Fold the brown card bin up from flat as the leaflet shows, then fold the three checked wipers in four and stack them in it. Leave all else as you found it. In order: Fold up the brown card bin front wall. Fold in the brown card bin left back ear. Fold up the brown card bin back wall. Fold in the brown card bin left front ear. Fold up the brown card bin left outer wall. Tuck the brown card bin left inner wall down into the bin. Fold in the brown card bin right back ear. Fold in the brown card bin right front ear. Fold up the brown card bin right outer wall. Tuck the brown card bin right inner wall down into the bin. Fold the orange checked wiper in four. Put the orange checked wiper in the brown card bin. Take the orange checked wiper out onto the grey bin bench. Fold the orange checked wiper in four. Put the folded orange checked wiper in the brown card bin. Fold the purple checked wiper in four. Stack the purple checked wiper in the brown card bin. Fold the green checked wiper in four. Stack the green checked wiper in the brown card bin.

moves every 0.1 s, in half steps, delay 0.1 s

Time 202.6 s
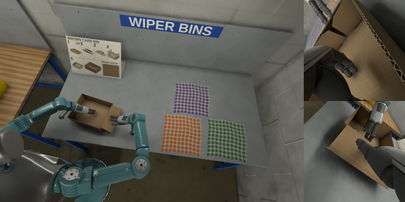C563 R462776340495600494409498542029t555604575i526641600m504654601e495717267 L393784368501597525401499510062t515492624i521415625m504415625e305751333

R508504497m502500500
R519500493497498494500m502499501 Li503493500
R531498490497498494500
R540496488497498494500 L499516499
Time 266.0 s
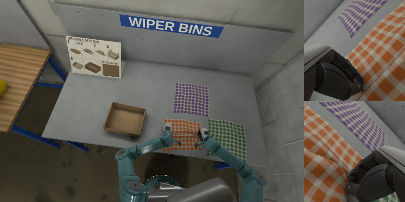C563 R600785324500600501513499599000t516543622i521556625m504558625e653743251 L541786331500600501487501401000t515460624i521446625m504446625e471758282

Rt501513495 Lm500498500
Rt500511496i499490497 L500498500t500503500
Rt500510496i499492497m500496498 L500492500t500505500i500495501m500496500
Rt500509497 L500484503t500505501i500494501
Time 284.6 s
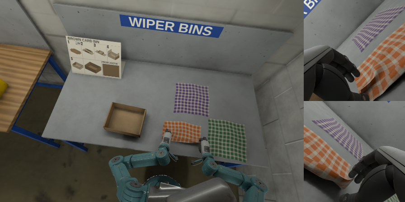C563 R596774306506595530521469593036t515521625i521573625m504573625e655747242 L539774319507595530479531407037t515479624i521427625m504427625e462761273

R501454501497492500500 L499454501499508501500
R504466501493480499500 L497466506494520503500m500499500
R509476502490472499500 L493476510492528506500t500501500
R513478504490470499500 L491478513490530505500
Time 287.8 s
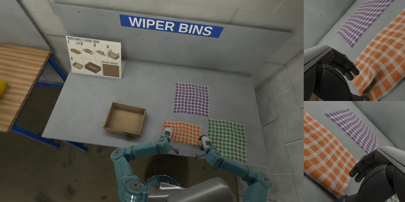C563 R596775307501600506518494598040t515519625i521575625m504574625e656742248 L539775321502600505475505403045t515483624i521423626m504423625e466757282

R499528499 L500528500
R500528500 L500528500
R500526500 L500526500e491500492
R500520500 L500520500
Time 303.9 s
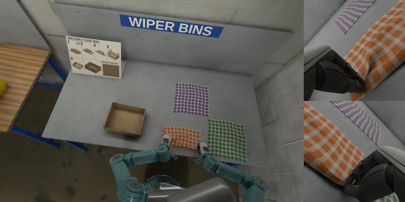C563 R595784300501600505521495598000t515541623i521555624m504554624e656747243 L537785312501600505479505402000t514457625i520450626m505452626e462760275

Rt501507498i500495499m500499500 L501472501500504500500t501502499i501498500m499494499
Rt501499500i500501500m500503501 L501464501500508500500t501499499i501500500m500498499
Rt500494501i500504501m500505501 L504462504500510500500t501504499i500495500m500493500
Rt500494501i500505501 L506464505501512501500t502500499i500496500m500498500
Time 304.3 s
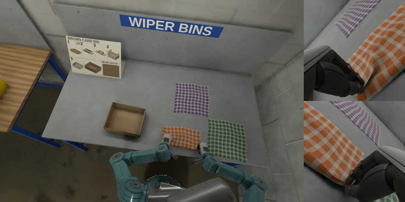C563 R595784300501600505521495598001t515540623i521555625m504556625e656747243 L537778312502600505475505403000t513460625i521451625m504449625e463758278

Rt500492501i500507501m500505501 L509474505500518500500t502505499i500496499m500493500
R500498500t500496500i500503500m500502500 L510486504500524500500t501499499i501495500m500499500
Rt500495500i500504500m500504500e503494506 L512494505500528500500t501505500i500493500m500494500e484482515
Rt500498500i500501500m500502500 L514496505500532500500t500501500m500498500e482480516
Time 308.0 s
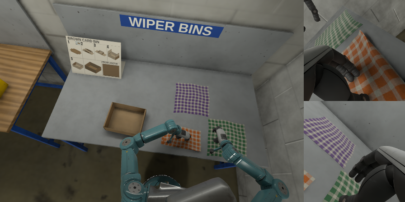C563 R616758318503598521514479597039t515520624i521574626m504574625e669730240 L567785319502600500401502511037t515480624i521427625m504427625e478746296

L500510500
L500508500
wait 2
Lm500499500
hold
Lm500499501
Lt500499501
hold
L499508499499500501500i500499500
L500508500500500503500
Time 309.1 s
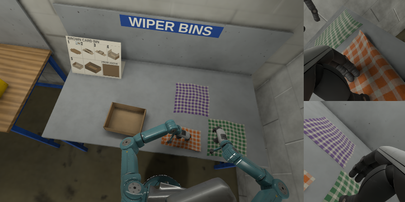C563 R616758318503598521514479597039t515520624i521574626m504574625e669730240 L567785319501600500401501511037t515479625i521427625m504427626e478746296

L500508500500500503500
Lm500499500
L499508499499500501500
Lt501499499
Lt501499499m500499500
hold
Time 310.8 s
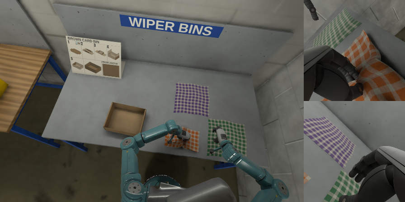C563 R616758318503598521514479597039t515520624i521574626m504574625e669730240 L567786319501600501401501511004t516459620i521441623m504437623e478746296

L497508500t500504502i500499501
Lt500504502m500500501
Lt500504502
Lt500498500i500502501m500501501
L497508500499500501500t501494498i500504499m500502500
L497510500t501489496i499507498m500504499
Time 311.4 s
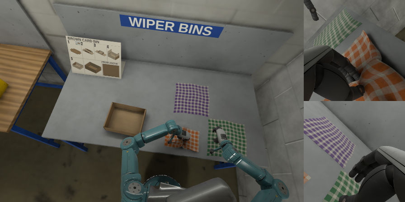C563 R616758318503598521514479597039t515520624i521574626m504574625e669730240 L568786319501600501401501511006t516462622i521442624m504439624e478746296

Lt501488496i499508498m500505499
L497508500t501488496i499507498
Li500507498
Lt502488496i500508497m500504499
hold
Li500509497
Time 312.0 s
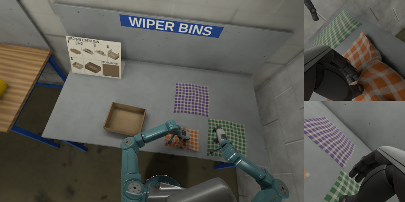C563 R616758318503598521514479597039t515520624i521574626m504574625e669730240 L568786319501600500401501511001t516459622i521443624m504442624e479746296

hold
Lt502488495m500504499
hold
hold
Lt501487495m501504499
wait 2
L497496500m500505499
L497488500
L497474500i499510496
L500460500t501486495m500504498
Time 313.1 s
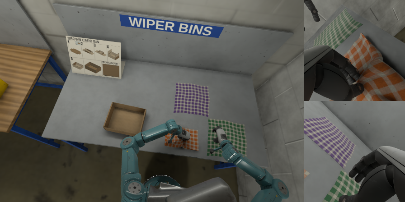C563 R616758318503598521514479597039t515520624i521574626m504574625e669730240 L567783319500600500401500511001t516459622i521443624m504443624e478745297

L500454500
L500456500
L500454503i499511496m500504498
L500454500500502500500
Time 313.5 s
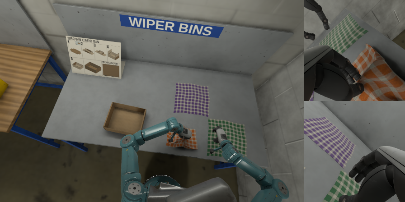C563 R616758318503598521514479597039t515520624i521574626m504574625e669730240 L567773319500600500401500511001t516459622i521443624m504443624e479741300

L501452501
L501452501499502501500m500505498
L500452503
L500454503500502500500
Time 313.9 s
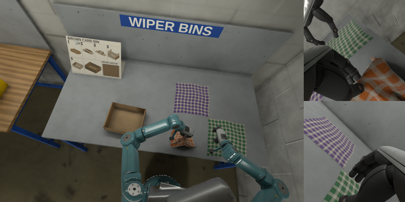C563 R616758318503598521514479597039t515520624i521574626m504574625e669730240 L567763320500600500401500513000t516459622i521443624m504444624e480736303

L500456503500502500500
L502458504499502501500
L502460504499502501500
L500462506
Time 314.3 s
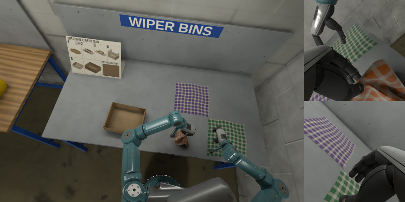C563 R616758318503598521514479597039t515520624i521574626m504574625e669730240 L567753320499600500401499514000t516459622i521443624m504444624e482732305

L495466506500502500500
L488468508500504503500
L481470512500504503500
L474470514500504503500
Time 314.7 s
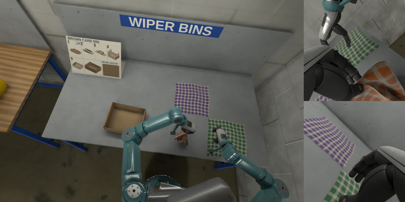C563 R616758318503598521514479597039t515520624i521574626m504574625e669730240 L565746322498600500401498516000t516459622i521443624m504444624e482727307

L467472516500502503500
L463472517502502504500
L460474520
L460476520500504503500
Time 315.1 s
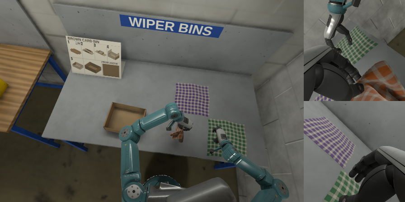C563 R616758318503598521514479597039t515520624i521574626m504574625e669730240 L557740326496600501402496518000t516459622i521443624m504444624e478723308

L464482516
L474488511500502503500
L486496506
hold
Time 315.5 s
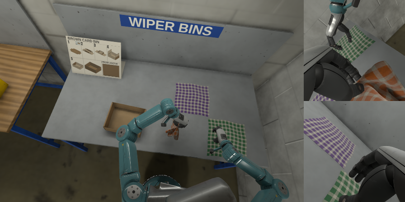C563 R616758318503598521514479597039t515520624i521574626m504574625e669730240 L551737329494600501402494520000t516459622i521443624m504444624e475721308

L500500500
hold
hold
hold
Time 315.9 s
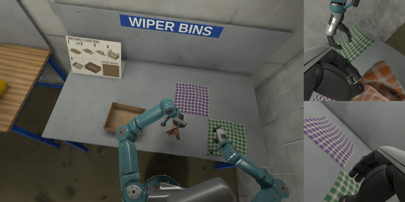C563 R616758318503598521514479597039t515520624i521574626m504574625e669730240 L551737329494600501402494520000t516459622i521443624m504444624e475721308

hold
hold
hold
hold
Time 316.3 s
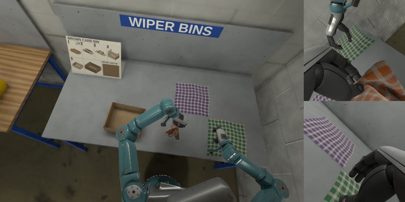C563 R616758318503598521514479597039t515520624i521574626m504574625e669730240 L551737329494600501402494520000t516459622i521443624m504444624e475721308

hold
hold
hold
hold
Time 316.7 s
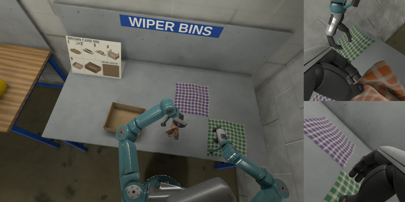C563 R616758318503598521514479597039t515520624i521574626m504574625e669730240 L551737329494600501402494520000t516459622i521443624m504444624e475721308

hold
hold
hold
hold
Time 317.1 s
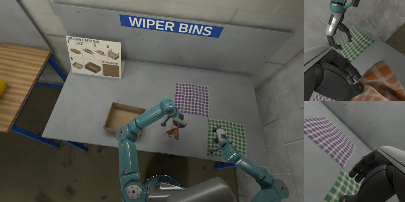C563 R616758318503598521514479597039t515520624i521574626m504574625e669730240 L551737329494600501402494520000t516459622i521443624m504444624e475721308

hold
hold
hold
hold
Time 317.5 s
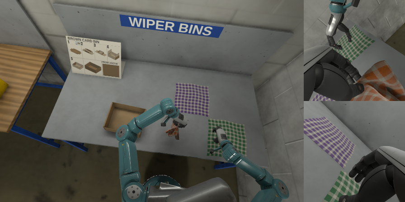C563 R616758318503598521514479597039t515520624i521574626m504574625e669730240 L551737329494600501402494520000t516459622i521443624m504444624e475721308

hold
hold
hold
hold
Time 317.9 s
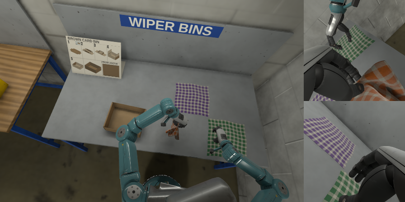C563 R616758318503598521514479597039t515520624i521574626m504574625e669730240 L551737329494600501402494520000t516459622i521443624m504444624e475721308

hold
hold
hold
R501490501499494501500i500501500
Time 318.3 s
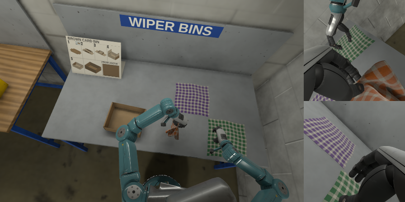C563 R616758318503598521514479597039t515520624i521574626m504574625e669730240 L551737329494600501402494520000t516459622i521443624m504444624e475721308

R500478503497486500500t500499500m500501500 L501500499
R497468506497478500500 L503500494
R495462509496470502500t500498500i500501500 L504500493
R492458509494468503500i500501500m500501500 L504500493
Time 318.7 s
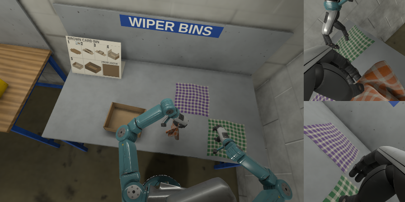C563 R615752319499598519499481598041t515519624i521575626m504575625e671725240 L552737328494600501402494520000t516459622i521443624m504444624e475721308

R489456509494468503500i500502500m500501500 L504500493
R485460511496468502500 L504500493
R482462511496468502500t500499500m500501500 L503500494
R479466511496468502500 L503500494
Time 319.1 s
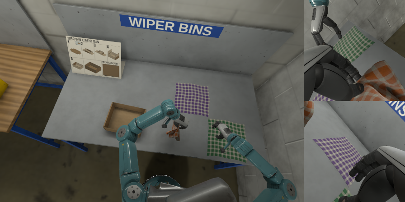C563 R612743321494599514475485596043t515518624i521576626m504576625e671720242 L552737326494600501402494520000t516459622i521443624m504444624e476722308

R478468512496470502500t500498500i500501500m500502500 L504500493
R476470511494470503500 L504500493
R475472513494468503500i500502500 L504500493
R474474511496468502500i500501500 L502500491
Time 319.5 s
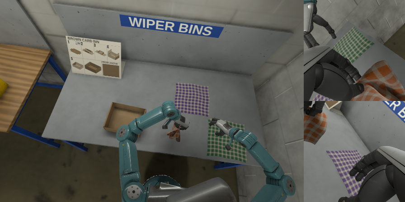C563 R606737323490599508454488588046t515516624i521577626m504578625e669717248 L553737325494600501402494520000t516459622i521443624m504444624e476722308

R472478510496468502500 L501500493
R469482510494468500500 L503500494
R467484513494468500500 L503500494
R463484515493470499500 L504500493
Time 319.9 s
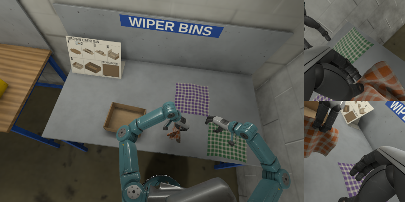C563 R600732326488599502434491575047t515516624i521578626m504578625e663716256 L554737323494600501402494520000t516459622i521443624m504444624e476722308

R457484515493470499500 L504500493
R450486517493470499500 L504500493
R446488516493468499500 L503500494
R443488516493468499500e444476550 L503500494
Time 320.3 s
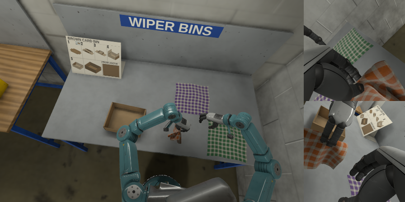C563 R589729329490599493418495557047t515516624i521578626m504578625e653713268 L554737322494600501402494520000t516459622i521443624m504444624e476723308

R441488517493470499500 L504500493
R439492517493470499500 L504500493
R437496516493470499500 L502500491
R440498516494474497500 L502500491
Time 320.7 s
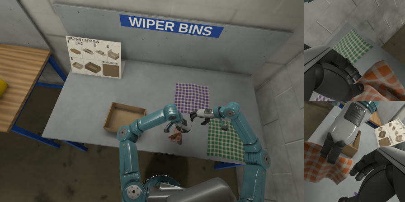C563 R576728332493599485407499537047t515516624i521578626m504578625e638708278 L555737320494600501402494520000t516459622i521443624m504444624e477723308

R441502514496478499500 L504500493
R441510511496484502500 L504500493
R442516510496488502500 L503500494
R451516507497492500500 L503500494
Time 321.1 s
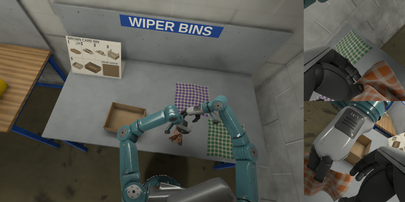C563 R564729335495598480403500524047t515516624i521578626m504578625e624705283 L556737319494600501402494520000t516459622i521443624m504444624e477723308

R463512505499494501500
R480506504
R496502502500500500500
hold
